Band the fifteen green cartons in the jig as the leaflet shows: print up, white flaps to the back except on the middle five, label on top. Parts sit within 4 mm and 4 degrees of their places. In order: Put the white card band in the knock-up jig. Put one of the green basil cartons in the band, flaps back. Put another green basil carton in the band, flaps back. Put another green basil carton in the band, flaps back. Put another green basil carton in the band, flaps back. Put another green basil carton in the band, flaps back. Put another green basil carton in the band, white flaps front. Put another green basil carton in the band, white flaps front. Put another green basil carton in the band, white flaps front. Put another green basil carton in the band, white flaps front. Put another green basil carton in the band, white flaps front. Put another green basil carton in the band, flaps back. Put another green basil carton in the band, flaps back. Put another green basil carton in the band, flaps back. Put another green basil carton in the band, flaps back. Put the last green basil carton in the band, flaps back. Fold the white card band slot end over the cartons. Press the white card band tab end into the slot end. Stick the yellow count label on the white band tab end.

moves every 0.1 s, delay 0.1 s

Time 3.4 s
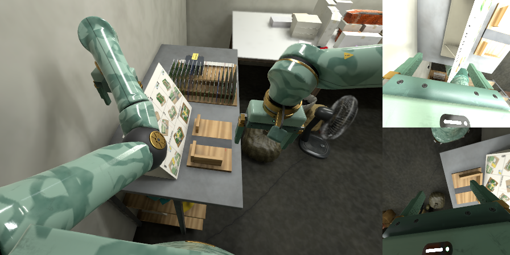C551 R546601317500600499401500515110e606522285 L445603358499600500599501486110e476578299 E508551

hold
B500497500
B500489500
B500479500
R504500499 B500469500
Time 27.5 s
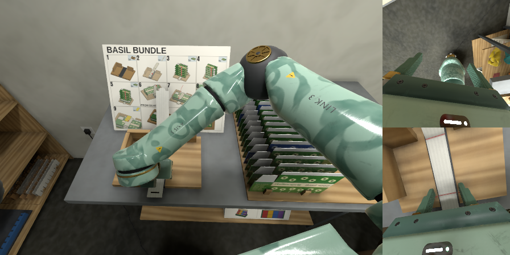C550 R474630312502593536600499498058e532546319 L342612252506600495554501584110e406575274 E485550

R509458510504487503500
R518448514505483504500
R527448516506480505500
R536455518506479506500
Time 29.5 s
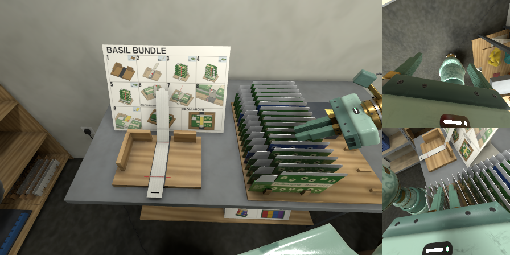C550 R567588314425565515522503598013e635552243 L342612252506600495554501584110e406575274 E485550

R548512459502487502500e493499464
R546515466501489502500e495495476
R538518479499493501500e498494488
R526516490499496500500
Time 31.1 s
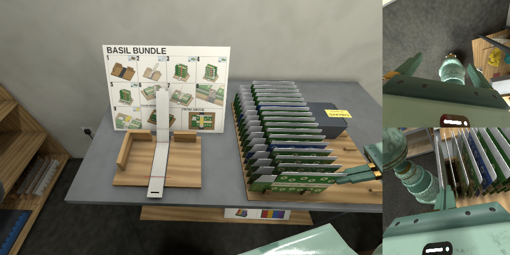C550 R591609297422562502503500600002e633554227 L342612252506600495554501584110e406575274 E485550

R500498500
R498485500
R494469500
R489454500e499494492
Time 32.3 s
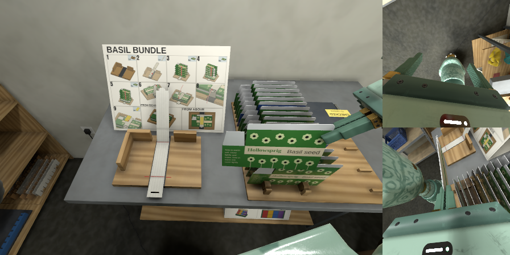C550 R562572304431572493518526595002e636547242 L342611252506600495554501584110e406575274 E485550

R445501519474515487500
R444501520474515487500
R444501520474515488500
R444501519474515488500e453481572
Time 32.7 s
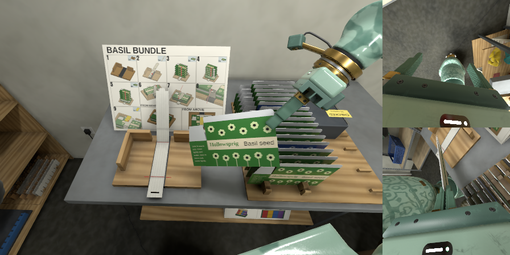C550 R538573312443578476544554572002e629536278 L342612252506600495554501584110e406575274 E485550

R444500519473515487500
R444499519473515487500
R443500519474514488500
R443501519475514488500
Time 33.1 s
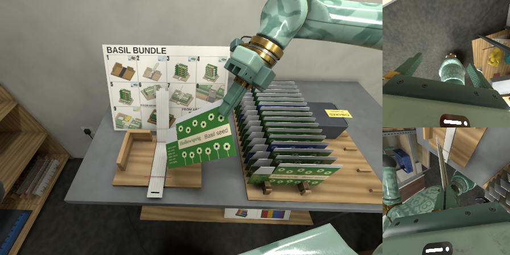C550 R514573321451575455568565534002e607530307 L342612252506600495554501584110e406575274 E485550

R444505518477513489500
R445515516482511491500
R448523514487508494500
R459525511493505497500
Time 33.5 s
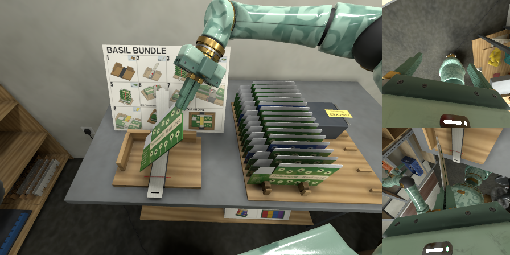C550 R490577328454566441581559503002e579532321 L342612252506600495554501584110e406575274 E485550

R472522507
R486513503500501500500
hold
R499501500
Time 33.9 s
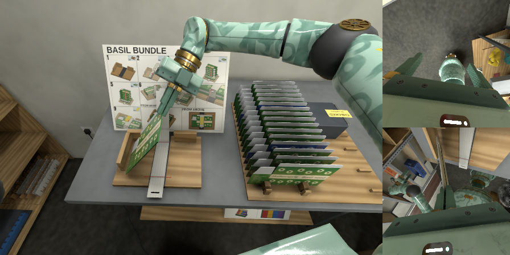C550 R480585331454564439582557498002e564538324 L342612252506600495554501584110e406575274 E485550

hold
hold
R499503500
R497506500
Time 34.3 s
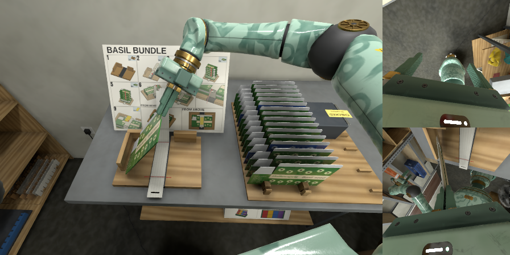C550 R479585331454565439582557498002e564538324 L342612252506600495554501584110e406575274 E485550

R495509501
R494511501
R495509501
R497507500500501500528
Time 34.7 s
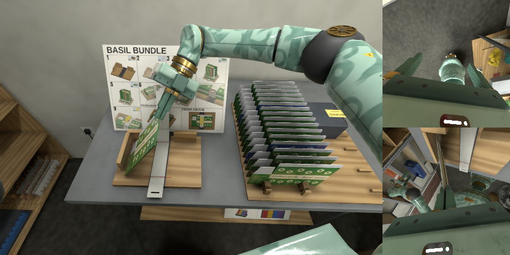C550 R477590332454564439582557498002e561540324 L342612252506600495554501584110e406575274 E485550

hold
R500500500
R500499500
R501501499
R509509499502501500500
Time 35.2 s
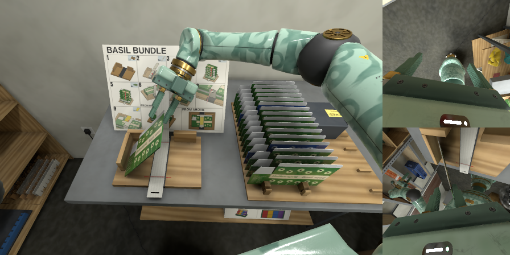C550 R477591332453564440582557497030e561541324 L342612252506600495554501584110e406575274 E485550

R518519499505503500500e524502498
R524529499509506500500
R526535499512509500500
R524538500514510500500
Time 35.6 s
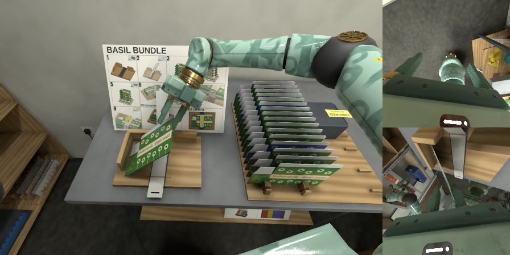C550 R483599331450569447582557498030e570543323 L342612252506600495554501584110e406575274 E485550

R521539500515510500500
R518539500514510499500
R515537500513509499500
R511530499510507500500
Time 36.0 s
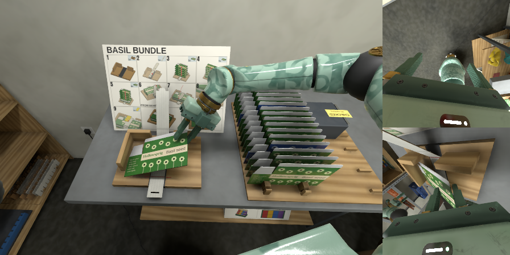C550 R492616331445578471582557497030e584547319 L342612252506600495554501584110e406575274 E485550

R508522499507505500500
R509513498
R513502498502500500500
R519483499504497501500
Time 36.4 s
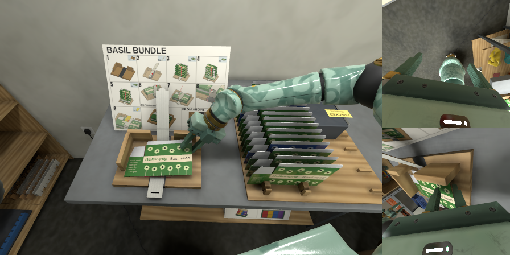C550 R497626331443580483582557497030e589550317 L342612252506600495554501584110e406575274 E485550

R524467500508493502500
R529458499511490503500
R533454497514487504483e538476476
R537456495517484505500e541479469
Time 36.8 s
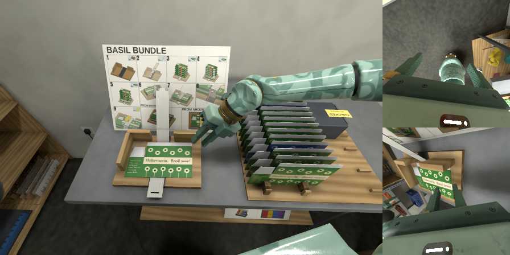C550 R507615331442580487580559511030e601543311 L342612252506600495554501584110e406575274 E485550

R541460492519482505500
R542466490521480505500
R543470489523479506500
R544474487523479506500
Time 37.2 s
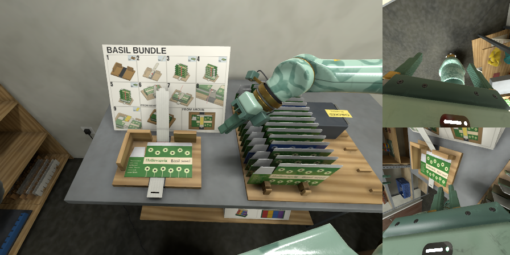C550 R524597328438578496568557547013e619537295 L342612252506600495554501584110e406575274 E485550

R545476485522479506500
R548482482521479506500
R551489480520480506500
R552497477518483505500
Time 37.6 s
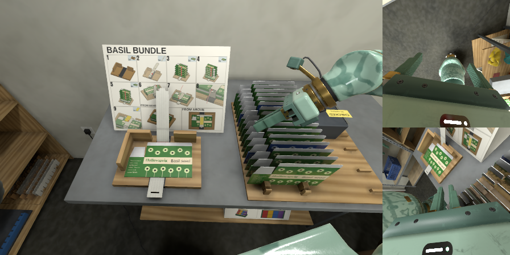C550 R544587322431572502543539581013e633540270 L342612252506600495554501584110e406575274 E485550

R552502476517484504500e508512441
R552506475515485504500e502512447
R552508475514486504500e498508454
R552511477513487504500e496505464
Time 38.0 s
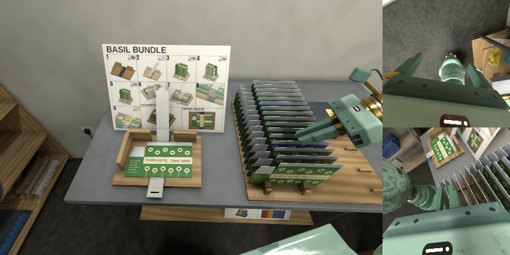C550 R570588310425566503517515597013e636545238 L342611252506600495554501584110e406574274 E485550

R550515480511489503500
R541517487507492502500
R530516493503496501500
R516510497
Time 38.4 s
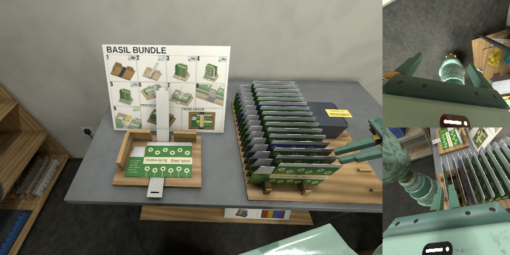C550 R587593303422562503504501600013e635545231 L342611252506600495554501584110e406575275 E485550

R506503499500499500500
hold
hold
R500510500
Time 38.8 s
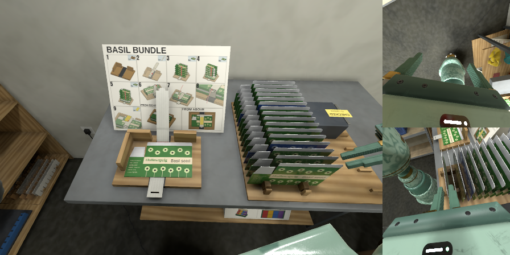C550 R592596303421562502503500600013e635545231 L342611252506600495554501584110e406575274 E485550

R500520500
R500525500e501506505
R501525500e501507506
R501518500e501504505
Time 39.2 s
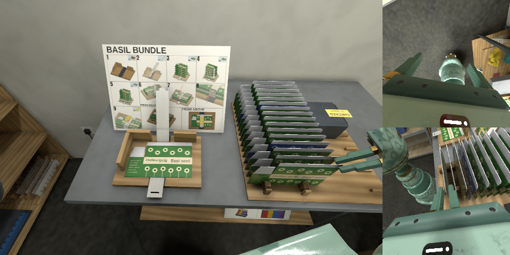C550 R591603303421562502503500600013e635546233 L342611252506600495554501584110e406575274 E485550

R500511500500500500487e500503503 Le500500500
hold
R500501500
hold
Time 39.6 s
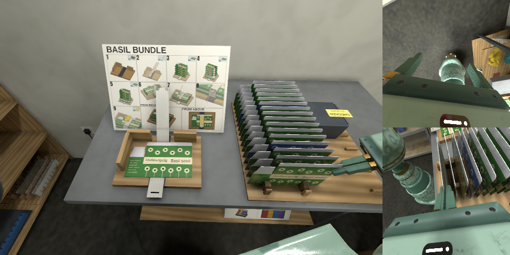C550 R592608303421561502503501600002e635548235 L342611252506600495554501584110e406574275 E485550

R500498500
R498485500
R494469500
R489455500
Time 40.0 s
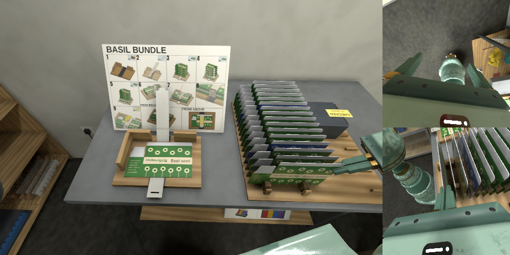C550 R591606303421562502503501600002e635547234 L342611252506600495554501584110e406574274 E485550

R484446500500500500500e499495490
R478444500499501500500e499499494 Le501499498
R472447502498502500500e500499504
R461460506491504497500e504497519
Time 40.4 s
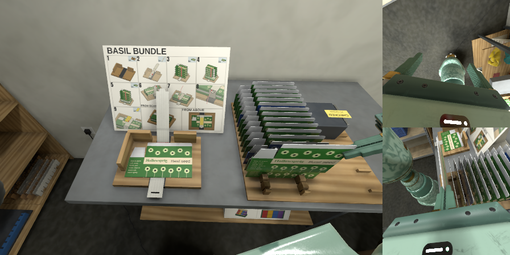C550 R584585304422563502504501600002e635546231 L342612252506600495554501584110e406575274 E485550

R451472511484508493500e505493538
R447485514479511490500e504488554
R446495515475513489500e499488567
R444499516473514488500
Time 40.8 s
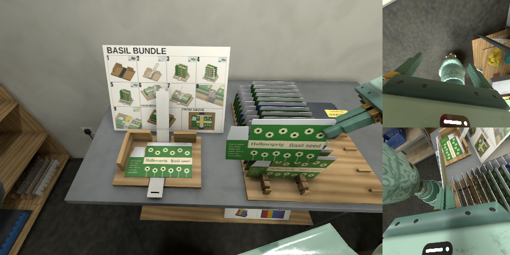C550 R562572308431572494518526595002e636540254 L342612252506600495554501584110e406575275 E485550

R444501516474515488500
R445500516474515488500
R445500515474514488500
R444500515474514488500e454489569
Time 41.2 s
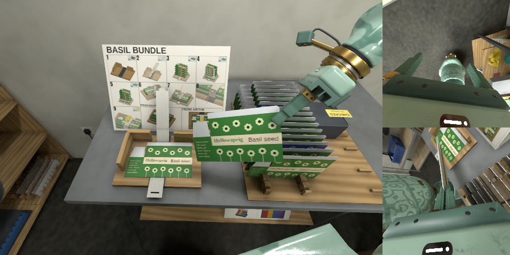C550 R541572314441578479541552575002e629537280 L342611252506600495554501584110e406575274 E485550

R443499515473515487500
R444498515473515487500
R444499514474514487500
R443502514475514488500
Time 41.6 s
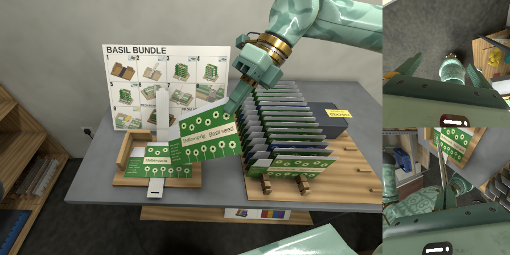C550 R517572321450576458565565539002e607533307 L342612252506600495554501584110e406575274 E485550

R442505515476513489500
R444514514481510491500
R448523513487508494500
R459525510493505497500
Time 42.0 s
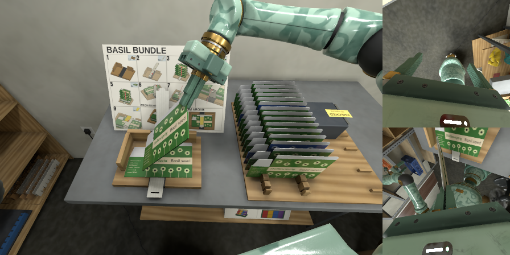C550 R493575327454567441580560505002e579535321 L342612252506600495554501584110e406575274 E485550

R471522506
R485514503
hold
hold
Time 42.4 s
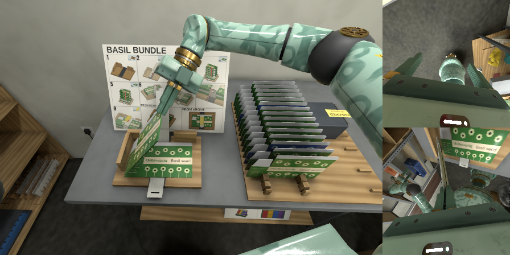C550 R480584330454564439582557498002e565541324 L342612252506600495554501584110e407575274 E485550

hold
R499503500
R497507501
R495510501
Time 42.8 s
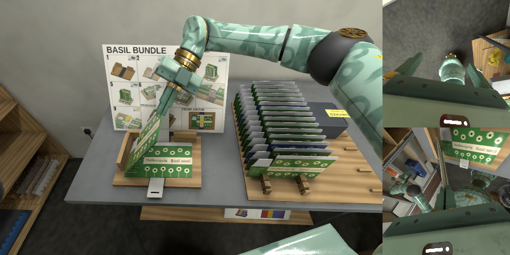C550 R479584331453564439582558498002e565541324 L342612252506600495554501584110e406575274 E485550

R494511501
R495510501
R496507501500500500528
R498503500
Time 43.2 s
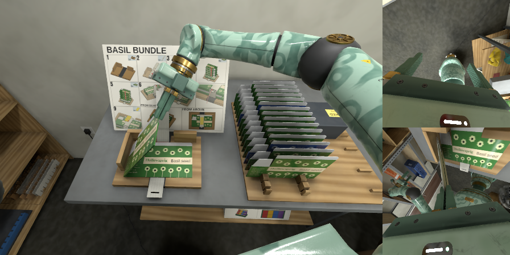C550 R477589331453564439582557498002e562544324 L342612252506600495554501584110e406575274 E485550

hold
hold
R502501500501501500500
R509509499503502500500
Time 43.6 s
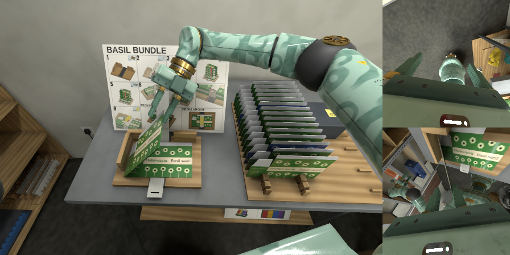C550 R476590331453564439582557498030e561544324 L342612252506600495554501584110e406575274 E485550

R518519498505504500500
R524529498508506500500e534506495
R526535499512508500500
R524538499514510499500
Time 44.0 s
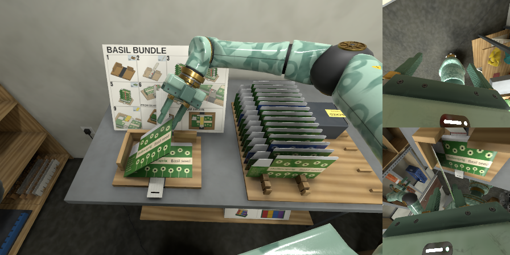C550 R484600331449570449582558498030e575547322 L342612252506600495554501584110e406575274 E485550

R522539500515510499500
R518539500514510499500
R514537500513509500500
R511531499510507500500
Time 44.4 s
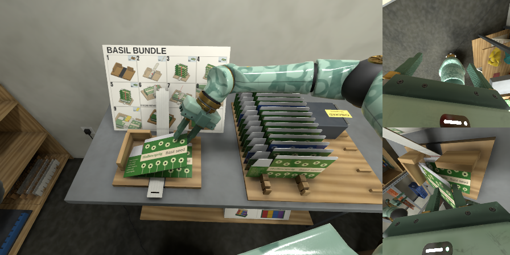C550 R492615331445578471582557498030e585551318 L342612252506600495554501584110e406575274 E485550

R509522498507505500500
R510512498
R513502498502500500500
R519484499504497501500
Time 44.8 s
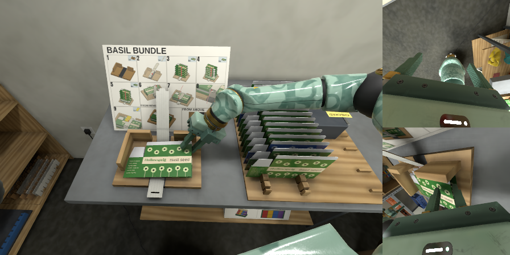C550 R497626330443580483582558498030e591554315 L342612252506600495554501584110e406575274 E485550

R524468499508493502500
R529459499511490503500
R533456498514487504483
R538457497517484504500
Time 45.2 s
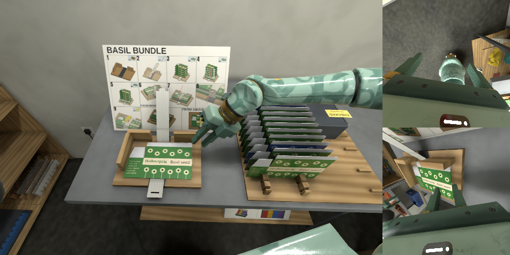C550 R507614330442580488580559511030e602548310 L342612252506600495554501584110e406575274 E485550

R541461495520482505500
R542466493521480506500
R542471493522479506500
R543474492522479506500
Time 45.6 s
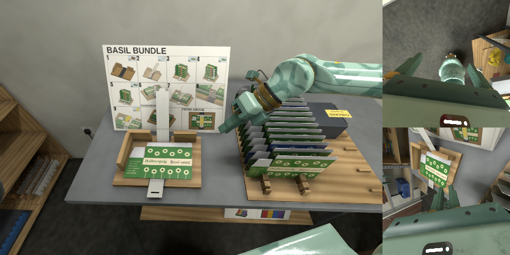C550 R526596328437578496565555553013e623540289 L342612252506600495554501584110e406575274 E485550

R545476490522479506500
R548482487521480506500
R552489484521481506500
R553496481519482506500e515502444
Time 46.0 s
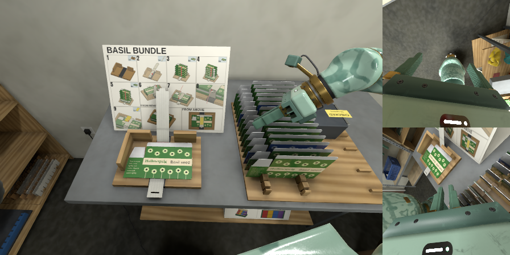C550 R544588324431573502543539581013e632539272 L342612252506600495554501584110e406575274 E485550

R553502480517484505500e509505447
R552506480515485504500
R552508479514486504500
R552512481513487504500
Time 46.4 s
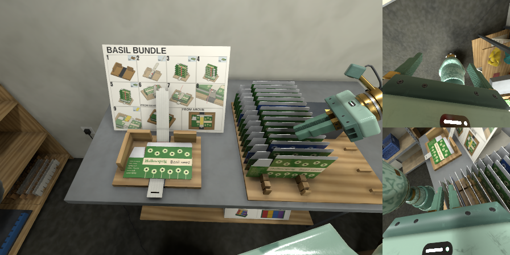C550 R567588316425566504520517597013e636540248 L342612252506600495554501584110e406575274 E485550

R550515484511489503500e499501477
R542516489507493502500e499503489
R530515494503496501500
R516510498
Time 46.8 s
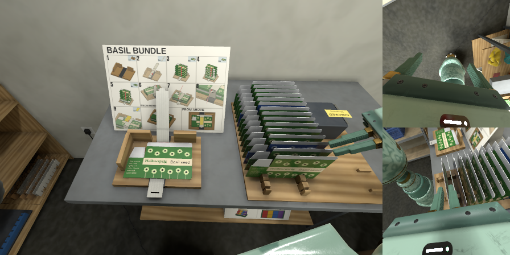C550 R588594309422562503505501600013e636541238 L342612252506600495554501584110e406575274 E485550

R505503500500499500500
hold
hold
R500510500
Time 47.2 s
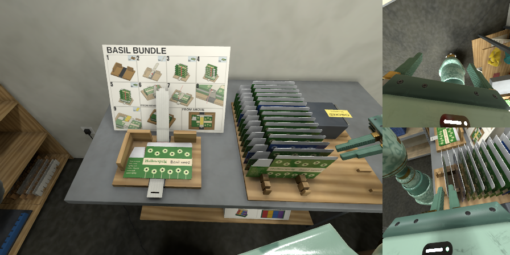C550 R592596309421562502503500600013e636541239 L342612252506600495554501584110e406575274 E485550

R500520500
R500525500
R500525499
R500519499
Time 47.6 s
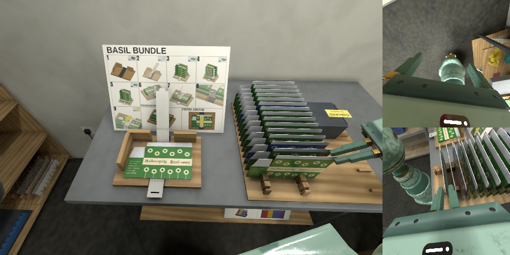C550 R592603309421562502503500600013e636541241 L342612252506600495554501584110e406575274 E485550

R501511500500500500487
hold
hold
hold
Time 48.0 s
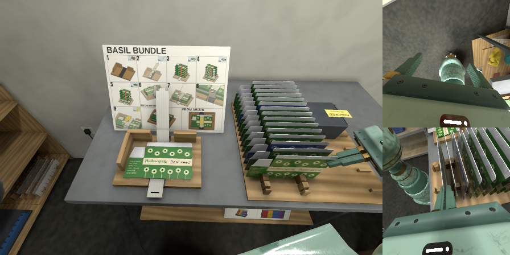C550 R592609309421561502503501600002e636542244 L342612252506600495554501584110e406575275 E485550

R499499500
R497486500
R494470500e499500486
R490454499
R485445500500500500500
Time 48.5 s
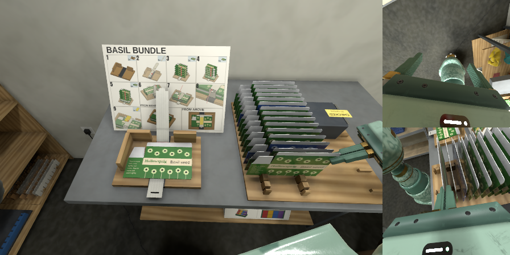C550 R590602309422562502503501600002e636541241 L342611252506600495554501584110e406574275 E485550

R478444500499500500500
R471447501497501500500
R461458505491505497500e502499514
R452472509484508493500e503499531
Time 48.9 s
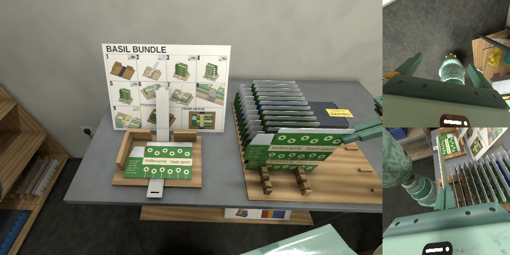C550 R582578309423563501504502600002e636538237 L342611252506600495554501584110e406574275 E485550

R447485511479511490500e500496550
R444495512475513489500
R444499513474514488500
R445500512474515487500
